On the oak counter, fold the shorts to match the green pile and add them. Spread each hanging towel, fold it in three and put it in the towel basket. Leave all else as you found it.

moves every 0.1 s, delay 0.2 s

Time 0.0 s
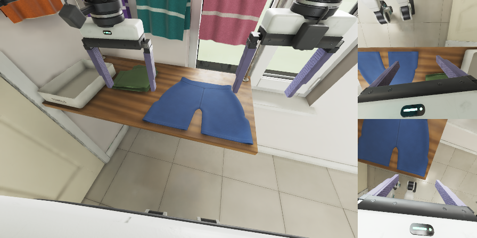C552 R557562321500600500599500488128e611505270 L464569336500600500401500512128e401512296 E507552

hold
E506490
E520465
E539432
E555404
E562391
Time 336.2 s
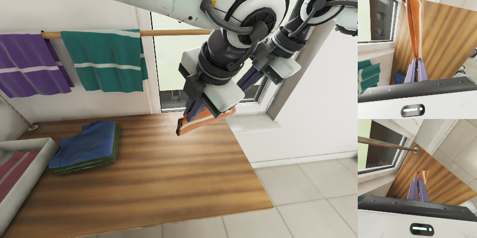C542 R548565351472591529551540424004e614510273 L508565323482591537553540426006e449487281 E500542

hold
hold
B500500502
B500500507
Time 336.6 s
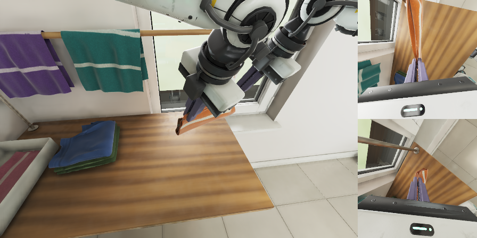C542 R548565351472591529551540424004e614510273 L508565323482591537553540426006e449487281 E500542

B499500515
B498500524
R500500501 L498501499 B498500533
R499500501 B498500541
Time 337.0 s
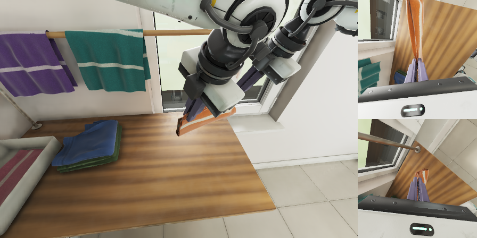C542 R548565351471591529551540424004e614510274 L508565323482591537553540426006e448487280 E500542

R499501501 L498501500 B498500549
R500501501501500499500 B497500555
B497500561
L498500499 B497500567
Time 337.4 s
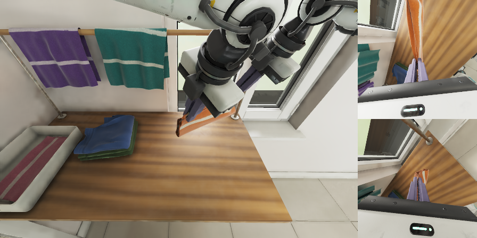C542 R548565351472591529551540424004e614510273 L508565323482591537554540426006e448487281 E500542

B497499572
B496499575
R500500500 B496500577
L499501499500499501500 B496500578
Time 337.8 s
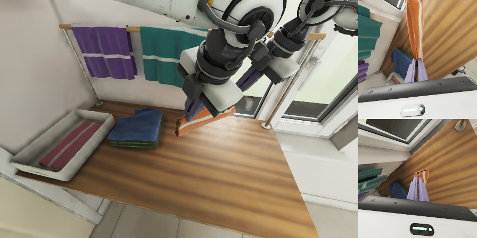C542 R548565351472591529552540424004e612510276 L508565323483591537554540426006e446487279 E500542

L499501499500499501490 B496500579
B496500578
L499500499 B496500577
B496499574
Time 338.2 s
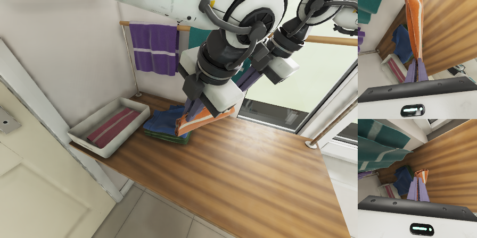C542 R548565351472591529552540424004e612510276 L508565323482591537554541426006e446487279 E500542

B497499570
B497500566
B497500561
B497500554
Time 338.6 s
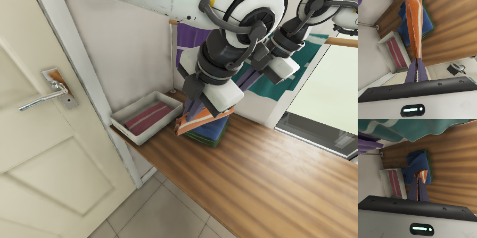C542 R548565351472591529552540424004e612510276 L508565323482591537554541426005e447487280 E500542

R502500500 B498500547
L500501500 B498500539
L500501500 B498500531
B499500523
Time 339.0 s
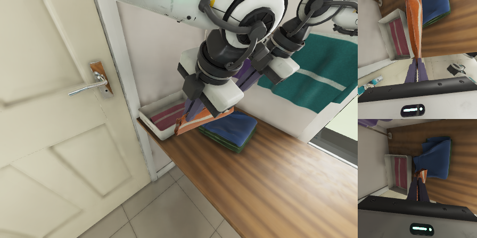C542 R548565351472591529552540424004e613510275 L508565323482591537554541426005e448487280 E500542

B500500515
R502501500 L501501500
B510500501
B525500500
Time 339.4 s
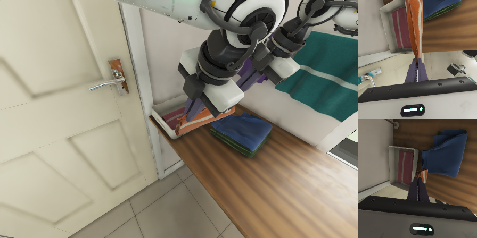C542 R548565351472591529552540424004e614510273 L508565323482591537554541426005e449487281 E500542

L499502502499500500500 B539500501
B545500501
B541500501
B529500501
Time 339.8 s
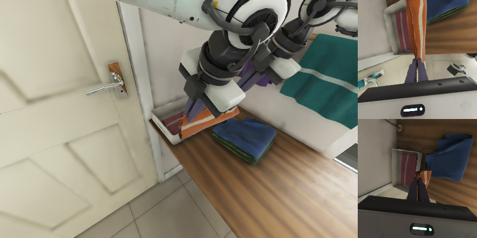C542 R548565351472591530551540424004e615510273 L508565323482591537554540426005e449487281 E500542

hold
hold
hold
hold
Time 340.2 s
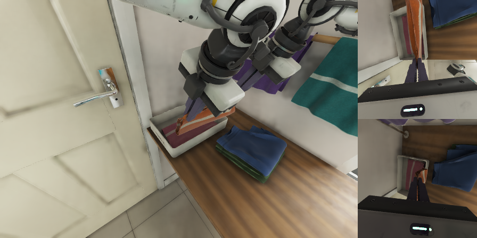C542 R548565351472591529552540424004e614510272 L508565323482591536554540426005e449487280 E500542

hold
hold
hold
R500500500500500500500 L500500500500500500500
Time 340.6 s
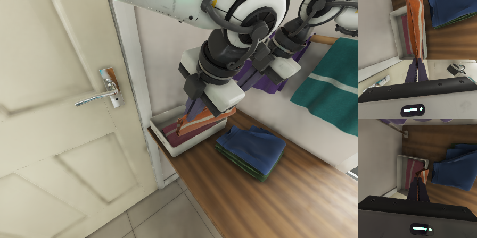C542 R548565351472591530551540424004e615510273 L508565323482591537554540426005e449487281 E500542

hold
hold
R497503505 L497502505
R494505512 L493505511
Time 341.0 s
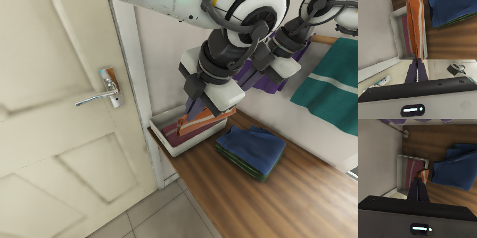C542 R548565351471591529552541424004e615510273 L508565323482591537553540426005e449487281 E500542

R491508519501501500500 L489509518500500501500
R488510524 L486511523501500501500
R487512526502500500500 L485513525
R486512527 L484513525501500501500
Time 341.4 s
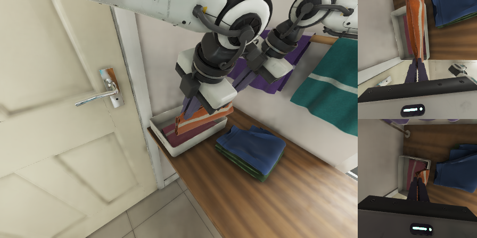C542 R545568357471591530551541424004e609511279 L505567329482591537553541426005e447490284 E500542

R487511525502501501500 L484513523
R488511522503501501500 L485512521502500501500
R488512520 L485512520
R488512520502501500500 L485513519501499502500
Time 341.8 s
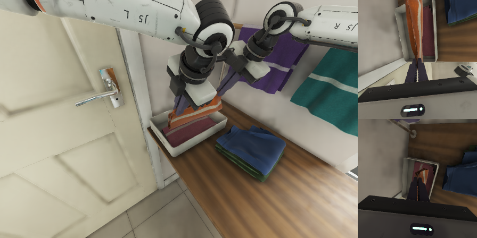C542 R538573369470590531550543425004e601514286 L498573341481590539552543426005e443494287 E500542

R488512520502501500500 L486514518501499502500
R490513518502501500500 L487514516
R490514516 L488514515
R491513516502500500500 L488514515
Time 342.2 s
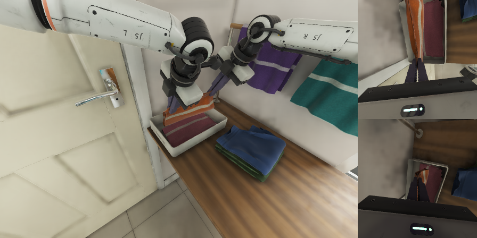C542 R533578376469589533550544425004e594518292 L493578348479589540552545427005e441498290 E500542

R492514515 L489515514
R492514513 L490515512
R494513510 L492515509
R497513507 L494514506
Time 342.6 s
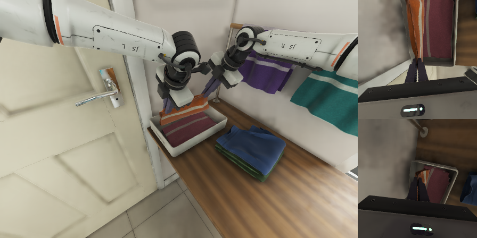C542 R529585382469589533550545426004e587523296 L489584354479589540552545427005e440502292 E500542

R501512502500501499500 L498513501500500500500
R503512498499501499500e500500500 L501513496e503502501
R505511495499500499500 L503512493498500499500
R507510493498500498500 L504511492497500499500
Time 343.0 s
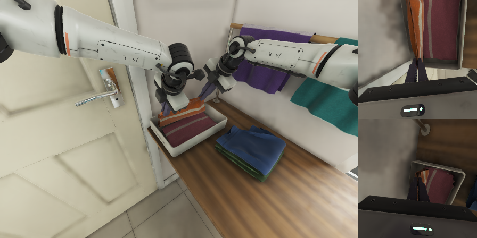C542 R527590384469589533550545426004e585525297 L487590356480589540552545427005e440504293 E500542

R507510493498500498500 L505512492497500499500
R507510493498500498500 L505512492498500499500
R507510493498500498500 L505511491498499498500
R507511492498500497500 L504511491497499498500
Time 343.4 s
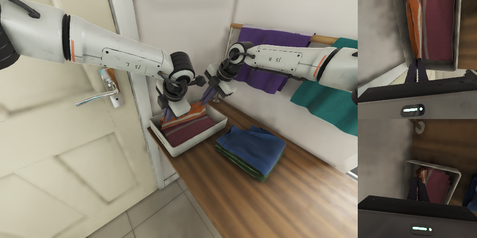C542 R529595381471591530551542425004e587525296 L489595353482591537553541426005e441506294 E500542

R507511492498501497500 L504512492497500499500
R507511492497501498500 L504513491497500499500
R507513492497500498500 L505514490496500498500
R508515491497500497500 L506515490496500497500
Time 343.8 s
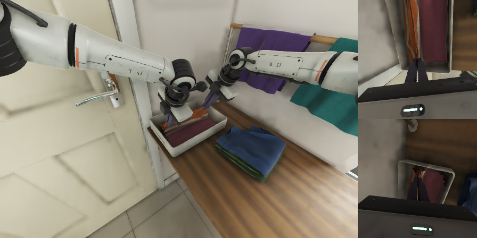C542 R532600377474593527552537423004e589526296 L492600350484593534554537424005e441508295 E500542

R509516490496500496500 L506517489496500497500
R509515490496500497500 L506517489496500498500
R507513493497500497500 L505514491496500498500
R505509495 L504510493
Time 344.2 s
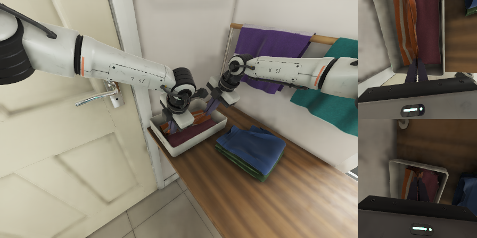C542 R535607373477595521554530421004e589528296 L495607345488595529555530422005e441512297 E500542

R503504497
L500502498
hold
hold
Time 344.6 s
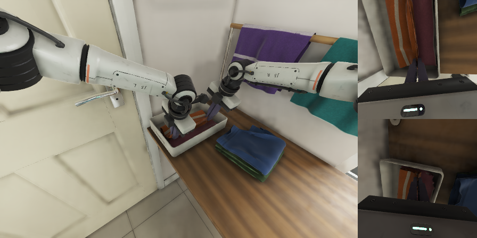C542 R536609371479596520554528421004e590529296 L496609343489596527555528422005e441513297 E500542

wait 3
R501500501500500499510 L499501499499500500510
R502500500500500499506 L499501499499500500504
hold
R502500500500501500500
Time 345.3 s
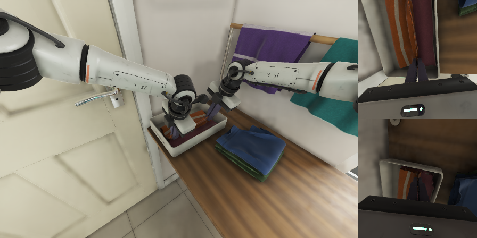C542 R536609371479596519555528421004e590529296 L496609343490596526555528421005e441513297 E500542

R499500500500501500504 L501500499500500500508
R500500499500500500500
R501499497499500500510 L502499498500500500511
R503498495499500499500 L503498496499500499500
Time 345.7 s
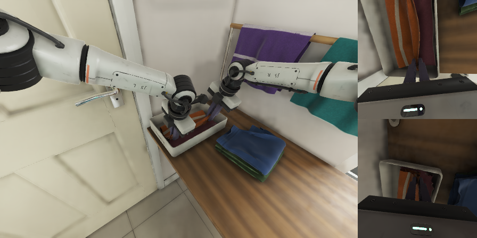C542 R537609371479596519554528421010e590529296 L496610343489596526555527421012e441513297 E500542

R504497494498500498500 L505497494498500498500
R505496493497500498500 L505496493497500498500
R504496493496499498503 L505496493496500498503
R505496492495499497500 L505496493495500497500
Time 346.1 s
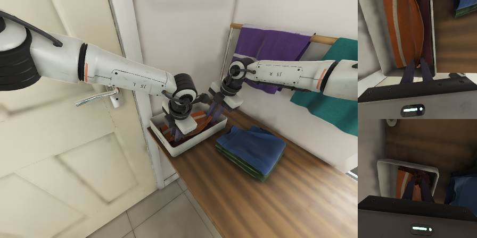C542 R539608369481597517554524420020e591527295 L498608340492597523556524421020e440513297 E500542

R504495493495500496500 L504495493495500496500
R503493494495500496500 L503493494495500497500
R503490495497500498503 L504491495497500498503
R503487496 L504488496
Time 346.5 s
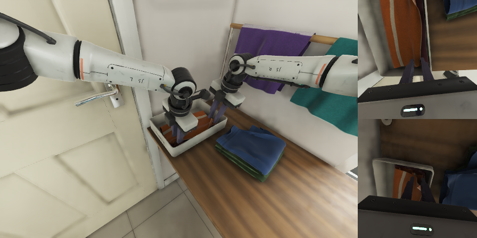C542 R540606365486599509556515419023e588526296 L500606337496599516557515419023e438514297 E500542

R503484496501500501500 L502484496501500501500
R503481496502500502500 L502481496502500502500
R504478495503500502505 L504478495503500502505e506483493
R505475493504500503500e518484487 L506475492504500503500
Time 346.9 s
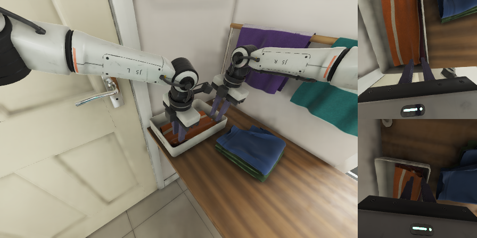C542 R542599364485598510556517419026e592522294 L501599336496598517557516419026e438510296 E500542

R507473490505500503503 L507474489505500504503
R509474487505500504500 L508474488506500504500
R510476485505500505503 L510476486506499504503
R511479484506501504500 L512479484506499504500
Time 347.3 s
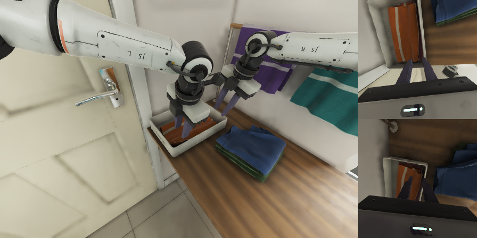C542 R545587359481597518555526420034e602516287 L504587331491596525556526421034e442501291 E500542

R512482482506500504504 L512482482506500505503
R513484481505500504500 L513484481505500505500
R512487483504500504503 L512487483504500504504
R509492488503500503500 L508491487504500502500
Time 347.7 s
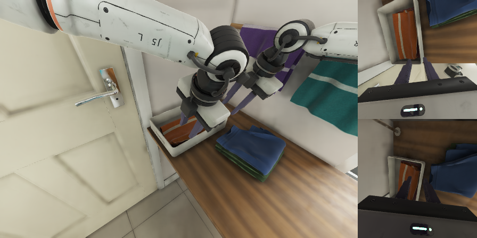C542 R551578351474592528552538423044e615514275 L510578323483592534554538424044e450493286 E500542

R505495493502500502500 L504496493502500501500
L502499498
hold
L500500500
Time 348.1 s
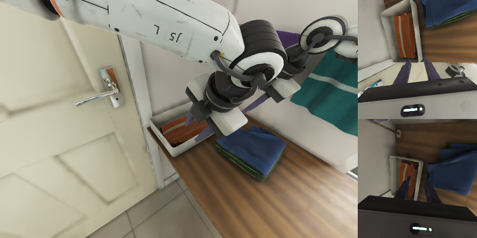C542 R553576348471591530551541424044e620515269 L512576320482591537553541426044e454491284 E500542

hold
hold
B499500500
B492500500
B479500500
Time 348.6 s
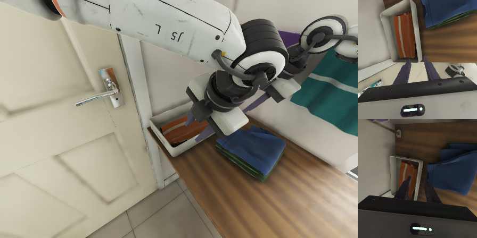C542 R553576348472591530551541424044e620515270 L512576320482591537553540425044e454491284 E500542

B464500500
L500498498501500500500 B453500500
B446500500
B443500500
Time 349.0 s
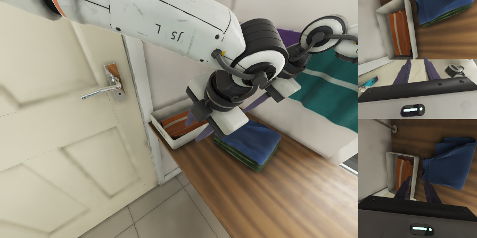C542 R553576348472591530551541424044e620515270 L512576320482591537553540426044e454491284 E500542

B444500500
B450500500
B460500500
B473500500
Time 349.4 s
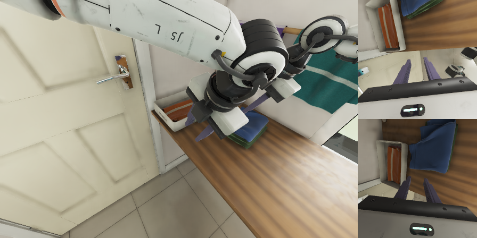C542 R553576348472591530551541424044e620515270 L512576320482591537553541426044e454491284 E500542

B488500500
B499500497
B503500489
L500501500 B504500479
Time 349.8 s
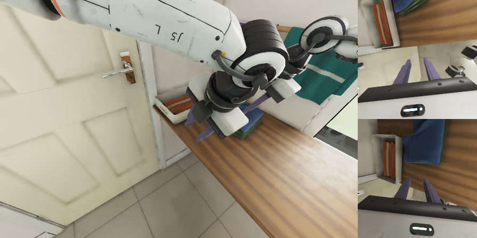C542 R553576348472591530551541424044e620515270 L512576320482591537553541426044e454491284 E500542

R501500499 B504500470
L501500500 B505500461
R501500500 B506500453
B508499445
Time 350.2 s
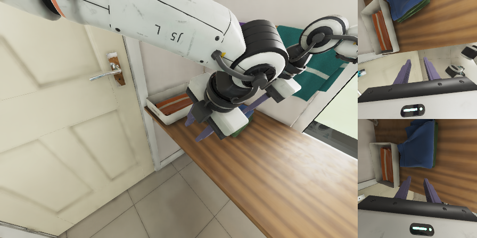C542 R553576348472591530551541424044e620515270 L512576320482591537553541426044e454491284 E500542

B509499439
R501500500 L501500500 B510499433
B510500429
R500500499 B511500425
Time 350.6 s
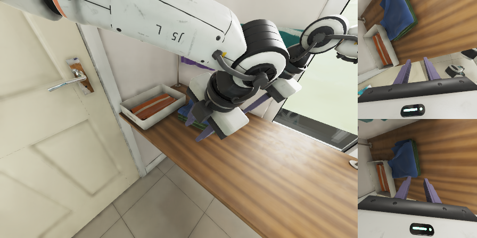C542 R553576348472591530551541424044e620515269 L512576320482591537553541426044e454491284 E500542

B511499423
B511499422
B512499422
B512499423
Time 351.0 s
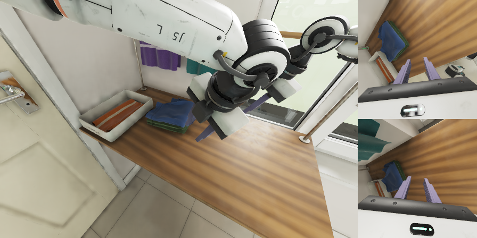C542 R553576348471591530551541424044e620515269 L512576320482591537553541426044e454491284 E500542

B511499426
B510499430
B509499435
B509500441
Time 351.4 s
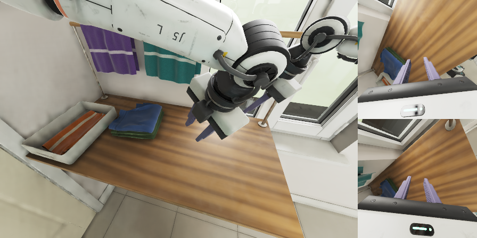C542 R553576348471591530551541424044e620515269 L512576320482591537553541426044e454491284 E500542

B508500448
B507500455
B505500463
B504500472
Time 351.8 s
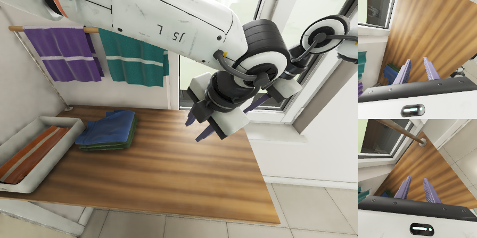C542 R553576348471591530551541424044e619515271 L512576320482591537553541426044e453491283 E500542

R499500500 L499500500 B503500482
R498500501 L498500500 B501500492
hold
hold
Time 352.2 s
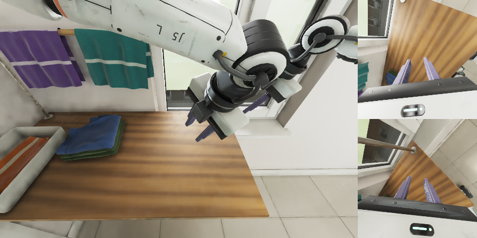C542 R553576348471591530551541424044e620515269 L512576320482591537553541426044e454491284 E500542

hold
hold
R499499500501499500500 L499500500500501500500
R497498501502499499500 L497499501
R495496502504498499500 L495499501500503500500
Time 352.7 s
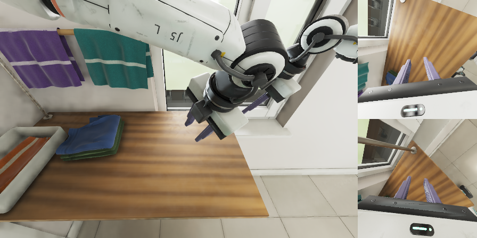C542 R553576348471591530551541425044e620515270 L512576320482591537553541425044e453491284 E500542

R492495502505496499500 L493499502501505501500
R490493503507495498500 L491498503501506501500
R488491504508494497500 L488497503501506501500
R485490504509493497500 L486497503501507501500
